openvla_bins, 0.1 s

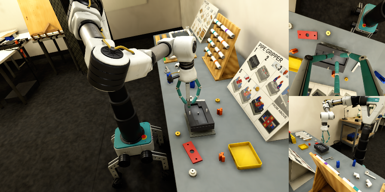R 215 34 909, 19 78 59, 19 -62 76, 26, tips 0 -19 200, 16 10 200, -17 10 200. Base. Camera 740, -19 -78 -59

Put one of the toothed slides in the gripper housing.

133 122 145 128 128 128 38 128 128 128 128 128 128 128 128 128 128 128 128
